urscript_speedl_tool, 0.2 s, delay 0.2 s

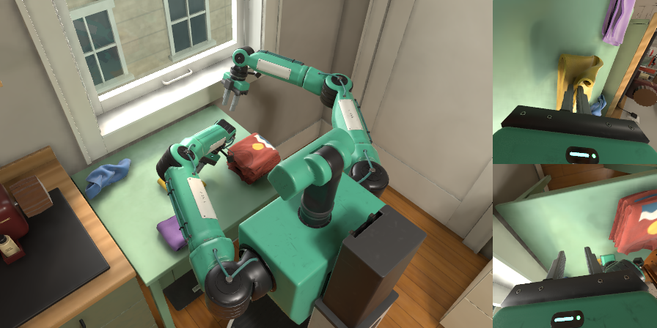R -65 999 1233, -29 93 -25, 65 0 -76, 39. L -201 1122 967, -60 62 -51, -46 -79 -42, 7. Base. Camera 1912, 0 74 67, 100 -1 0

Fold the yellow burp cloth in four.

speedl(in_tool([-0.001, 0.000, -0.001, 0.00, 0.00, 0.00]), a=5) # right
rq_move(166) # right
speedl(in_tool([0.002, 0.015, -0.004, 0.00, 0.00, 0.00]), a=5) # left
rq_move(204) # left
set_base([0.000, 0.000, 0.00])
